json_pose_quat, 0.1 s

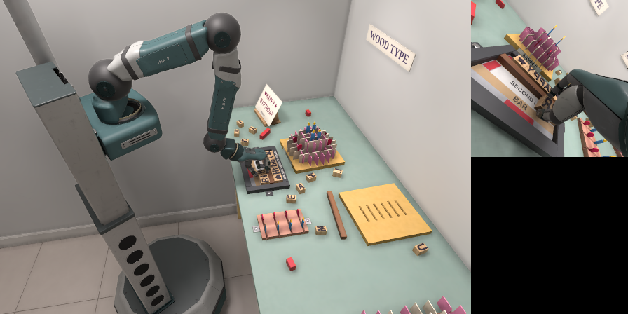R 419 -239 30, 17 -20 -96, 84 -48 25, 16, tips 17 25 124, 15 68 125, 7 45 62. Base. Camera -128 -844 824, 44 61 -66, 79 -62 -5
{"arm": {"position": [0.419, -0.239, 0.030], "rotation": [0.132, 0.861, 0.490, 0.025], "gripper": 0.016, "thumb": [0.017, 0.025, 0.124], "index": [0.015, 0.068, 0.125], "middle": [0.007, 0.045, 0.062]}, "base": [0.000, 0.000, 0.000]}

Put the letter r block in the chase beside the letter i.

{"arm": {"position": [0.420, -0.240, 0.030], "gripper": 0.021, "thumb": [0.018, 0.021, 0.124], "index": [0.015, 0.072, 0.125]}}
